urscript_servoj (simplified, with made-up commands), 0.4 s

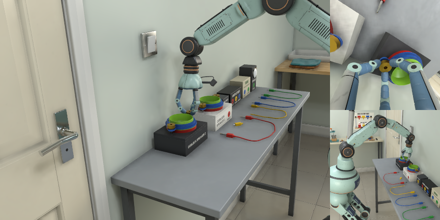R joints -29 39 76 6 56 -86, 488 323 114, -7 14 -99, -36 92 16, 24, tips 0 -19 145, 18 10 146, -18 10 145. Torso joints 250. Base. Camera -484 1140 566, 77 -55 -33, -60 -80 -5
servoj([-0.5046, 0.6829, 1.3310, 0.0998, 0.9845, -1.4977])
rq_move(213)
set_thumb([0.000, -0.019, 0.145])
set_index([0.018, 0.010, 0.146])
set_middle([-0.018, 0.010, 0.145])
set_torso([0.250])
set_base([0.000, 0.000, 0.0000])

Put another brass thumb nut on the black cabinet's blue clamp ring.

servoj([-0.5051, 0.6802, 1.3334, 0.0985, 0.9826, -1.4969])
rq_move(235)
set_thumb([0.000, -0.021, 0.145])
set_base([0.000, 0.000, -0.0005])
